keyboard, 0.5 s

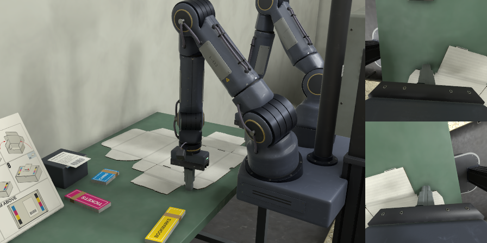R 259 690 1632, 1 100 0, 71 0 -70, 0. L 28 691 1294, 0 100 -1, -91 0 41, 0. Base. Camera 1483, 0 34 94, 100 -1 0

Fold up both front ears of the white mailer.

R> a8 r39 s11 q4 L> d7 r39 w11 e4
